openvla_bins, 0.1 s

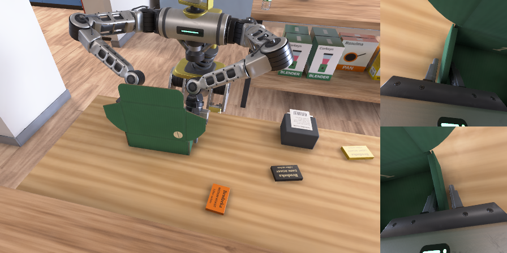R -226 16 983, -9 95 31, -98 -13 14, 27. L 4 49 950, -9 94 32, -98 -14 15, 27. Base. Camera 711, 0 -73 -68

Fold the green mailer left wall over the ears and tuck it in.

128 127 127 128 128 128 64 128 127 127 128 128 128 62 128 128 128
